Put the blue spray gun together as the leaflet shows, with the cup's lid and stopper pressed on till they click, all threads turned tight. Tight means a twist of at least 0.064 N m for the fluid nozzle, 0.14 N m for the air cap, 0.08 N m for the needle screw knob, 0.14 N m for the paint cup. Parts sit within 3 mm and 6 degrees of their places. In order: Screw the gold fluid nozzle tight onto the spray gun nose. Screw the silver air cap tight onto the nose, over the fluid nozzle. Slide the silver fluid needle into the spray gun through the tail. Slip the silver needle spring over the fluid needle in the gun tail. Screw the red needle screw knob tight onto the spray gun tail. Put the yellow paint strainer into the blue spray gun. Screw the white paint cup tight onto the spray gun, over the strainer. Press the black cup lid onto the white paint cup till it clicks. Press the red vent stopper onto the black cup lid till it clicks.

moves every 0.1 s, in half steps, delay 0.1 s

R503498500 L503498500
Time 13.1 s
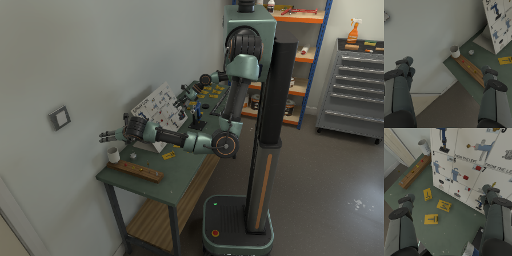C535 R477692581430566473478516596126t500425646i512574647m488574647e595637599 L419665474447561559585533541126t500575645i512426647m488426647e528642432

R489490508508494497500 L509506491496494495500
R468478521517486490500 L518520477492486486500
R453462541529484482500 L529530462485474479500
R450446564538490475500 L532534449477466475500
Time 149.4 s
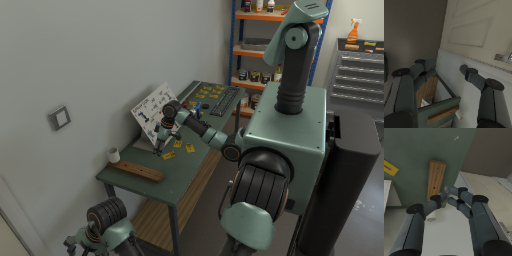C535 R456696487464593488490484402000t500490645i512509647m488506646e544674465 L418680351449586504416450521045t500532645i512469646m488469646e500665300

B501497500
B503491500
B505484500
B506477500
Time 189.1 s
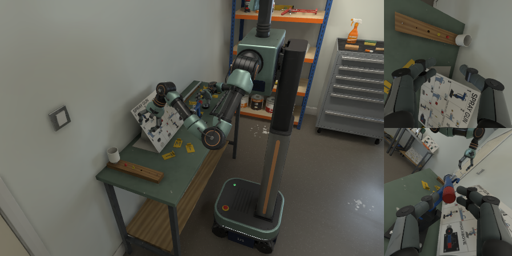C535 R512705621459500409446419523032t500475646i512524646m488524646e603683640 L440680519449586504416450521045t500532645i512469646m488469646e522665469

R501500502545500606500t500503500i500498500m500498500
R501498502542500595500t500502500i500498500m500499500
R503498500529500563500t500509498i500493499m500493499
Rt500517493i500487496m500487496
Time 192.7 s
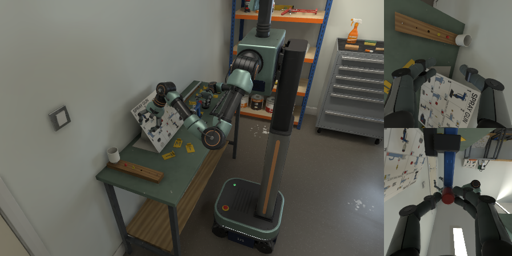C535 R511705621459500409591510459023t500478646i512518646m488520646e603683639 L440680519449586504416450521045t500532645i512469646m488469646e522665469

R503496500533500580500t500497500i500504501
R503498500544500601500
R503498500545500603500i500502501
R503498500545500603500i500501500
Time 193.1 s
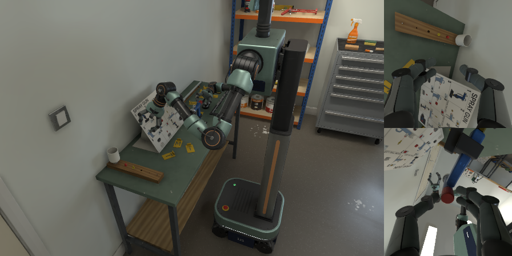C535 R511704621459500409575557467033t500474645i512524647m488524646e603683639 L440680519449586504416450521045t500532645i512469646m488469646e522665469

R503498500545500606500
R502498499545500606500
R502498499546500605500
R503498498546500605500
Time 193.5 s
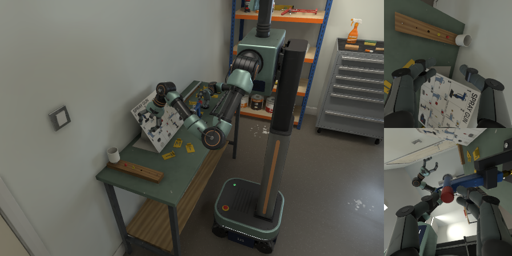C535 R511704621459500409513599494033t500474645i512524647m488524646e603683639 L440680519449586504416450521045t500532645i512469646m488469646e522665469

R504498499546500605500
R503498500545500603500
R503500500545500603500
R503500500544498604500
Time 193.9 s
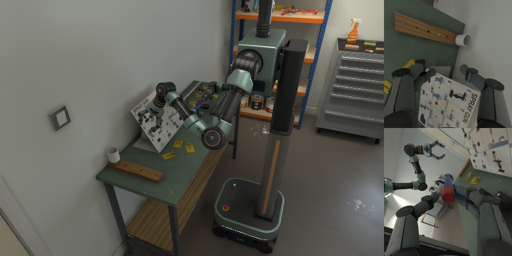C535 R511704621459500409443578526033t500474645i512524647m488524646e604683639 L440680519449586504416450521045t500532645i512469646m488469646e522665469

R503500500544498604500
R502498499545500603500
R502500499545500606500
R503500500545500606500
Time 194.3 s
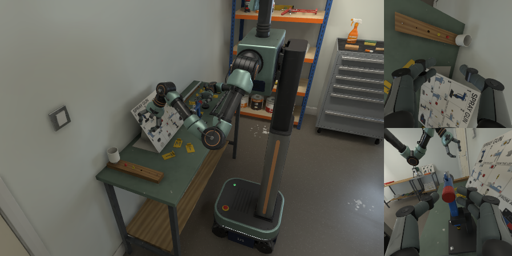C535 R512704621459500409409509541033t500474645i512524647m488524646e604683639 L440680519449586504416450521045t500532645i512469646m488469646e522665469

R503500500545500606500
R503498500545500603500
R500498500546500605500t500504500i500496500m500497500
R500498500545500603500t500511500i500489500m500489500
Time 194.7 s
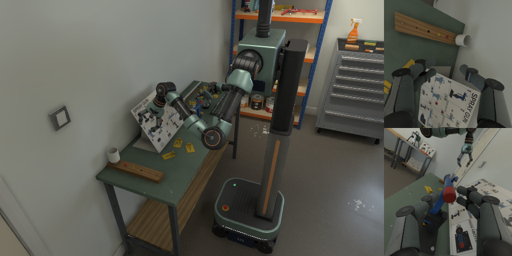C535 R512705621459500409432433530033t500474645i512524647m488524646e603683639 L440680519449586504416450521045t500532645i512469646m488469646e522665469

R500500500545500603500t500505499i500496499m500496499
R503500500544500604500t500502500i500498500m500498500
R503498500542500598500t500502499i500498499m500499499
R503498500528500562500t500510497i500491498m500492498
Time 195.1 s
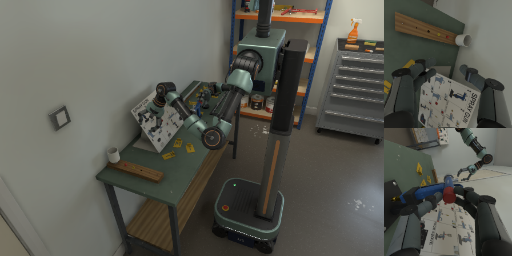C535 R511705621459500409499400501021t500481645i512519646m488519646e603683639 L440680519449586504416450521045t500532645i512469646m488469646e522665469

R503498500510500525500t500518493i500485495m500486495
Rt500515494i500489496m500487496
Ri500491497
Ri500492497
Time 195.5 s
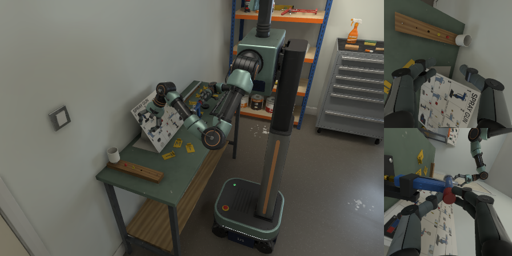C535 R511705621459500409526404489016t500483645i512515646m488518646e603683639 L440680519449586504416450521045t500532645i512469646m488469646e522665469

hold
R501498502
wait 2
R501498502482500459500t500516493i500490496m500486495
R501498502464500417500t500513494i500492497m500488496
R501498502456500399500t500515494i500491497m500487496
R501498502456500396500t500517493i500489496m500485495
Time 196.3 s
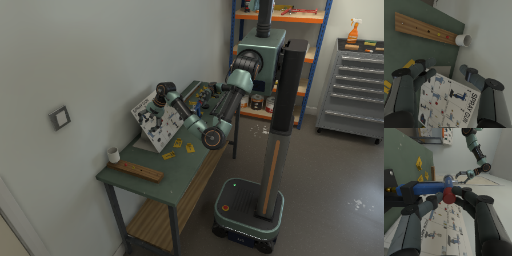C535 R512705621459500409498400501016t500483645i512515646m488518646e603683639 L440680519449586504416450521045t500532645i512469646m488469646e522665469

R501498502456500396500t500519491i500487495m500483494
R501498502454500393500
R501500502454500393500i500488495
R501500502454500393500
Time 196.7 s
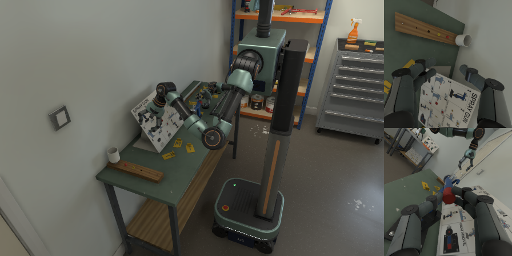C535 R512704621460500409433432530016t500483645i512514646m488517646e603683639 L440680519449586504416450521045t500532645i512469646m488469646e522665469

R501500502456502396500
R502502503455502394500
R502502503455500394500
R501502502454500395500
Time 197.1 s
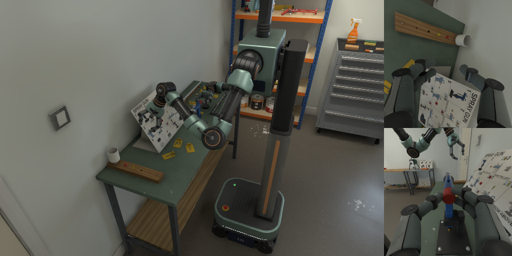C535 R512704621459500409409508541015t500483645i512514645m488517646e604683639 L440680519449586504416450521045t500532645i512469646m488469646e522665469

R503502500454500393500
R504504502454500393500
R504504502455500394500
R506502501455500394500
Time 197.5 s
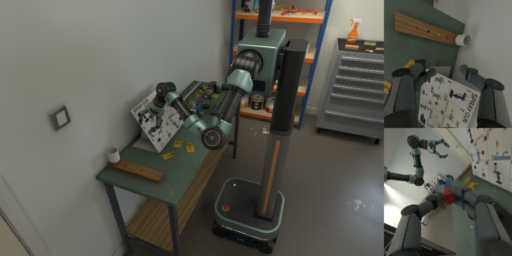C535 R511704621459500409443578525015t500483645i512514645m488517646e603683639 L440680519449586504416450521045t500532645i512469646m488469646e522665469

R506502501456500396500
R506502501455500397500
R506502501454500395500
R506502501454500393500
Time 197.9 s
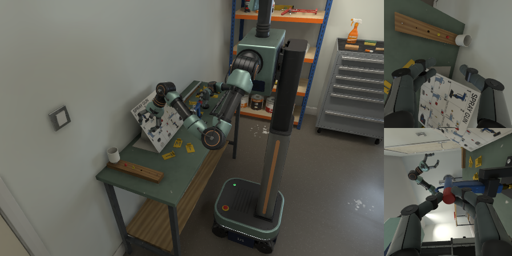C535 R511704621459500409512599495015t500483645i512514645m488517646e603683640 L440680519449586504416450521045t500532645i512469646m488469646e522665469

R506502501455500394500
R506500501454500395500
R507500500454500395500
R506500501457500403500
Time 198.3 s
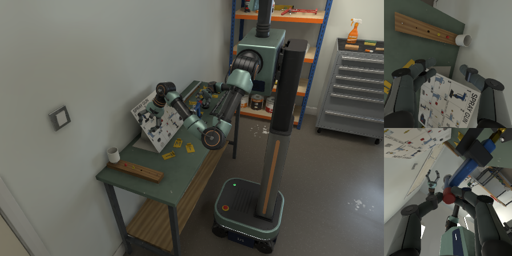C535 R511704621459500409575557466015t500483645i512514645m488517646e603683639 L440680519449586504416450521045t500532645i512469646m488469646e522665469

R506498501471498437500
Ri500490496
hold
R507494500499500498500i500493497m500482492
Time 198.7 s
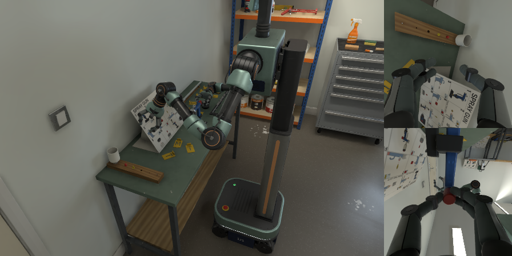C535 R511705621459500409591511460014t500483644i512512645m488518646e603683639 L440680519449586504416450521045t500532645i512469646m488469646e522665469

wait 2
Rt500515494i500495498m500486495
Rt500505498i500498499m500495498
Rt500499500i500501500m500501500
Rt500498500i500502500m500502500
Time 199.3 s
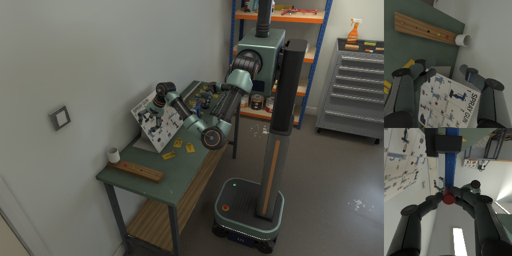C535 R511705621459500409591510459016t500482645i512512645m488518646e603683639 L440680519449586504416450521045t500532645i512469646m488469646e522665469

Rt500498500i500503500m500503500
Rt500497500i500504500m500505500
Rt500495500i500509501
Rt500494500i500511501
